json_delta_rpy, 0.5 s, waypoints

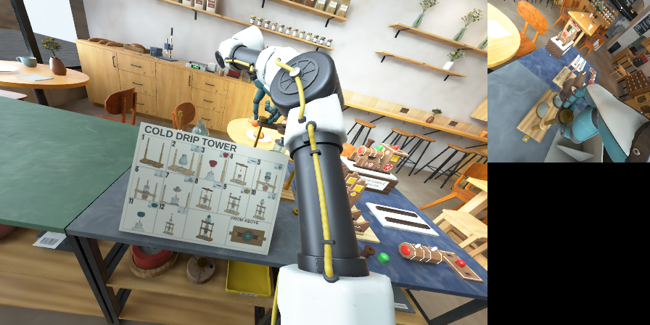R 429 -653 1067, 0 0 -100, -80 -60 0, 34, tips 14 22 124, 24 71 126, 6 72 125, -10 41 63, -22 39 57. Base. Head -57 23. Camera 182 -84 1238, 37 -77 -51, -81 -54 23

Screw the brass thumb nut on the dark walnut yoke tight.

{"arm": {"position": {"x": -3.2, "y": 1.2, "z": 0.8}, "rotation": {"roll": -0.2, "pitch": -0.2, "yaw": 39.8}, "grip": 0.33, "thumb": {"thumb_x": 2.0, "thumb_y": 1.0, "thumb_z": 0.0}, "index": {"index_x": 0.1, "index_y": -0.7, "index_z": 0.0}, "middle": {"middle_x": 0.0, "middle_y": -2.0, "middle_z": 0.0}, "ring": {"ring_x": 0.0, "ring_y": -0.2, "ring_z": 3.0}, "little": {"little_x": 0.6, "little_y": 0.2, "little_z": 1.3}}, "base": {"forward": -0.1, "left": 0.1, "turn_left": 0.0}, "head": {"pan": 0.1, "tilt": 0.0}}
